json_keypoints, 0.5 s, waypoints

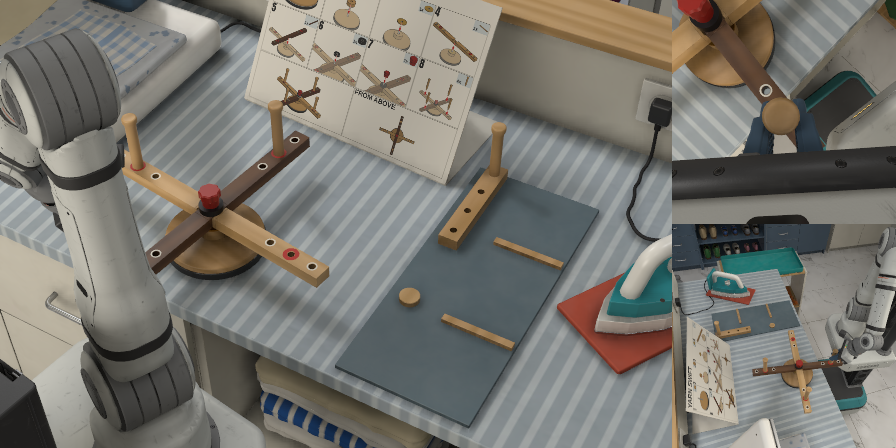R 246 217 137, 41 -27 -87, -56 -83 0, 17. Camera -427 -718 1261, 55 45 -70, 62 -78 -2
{"arm": {"points": [196.1, 250.1, 241.5, 255.9, 232.5, 137.3, 235.3, 201.8, 137.2]}}

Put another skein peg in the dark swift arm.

{"arm": {"points": [196.2, 250.0, 234.0, 251.3, 225.6, 129.7, 240.1, 209.0, 129.6]}}
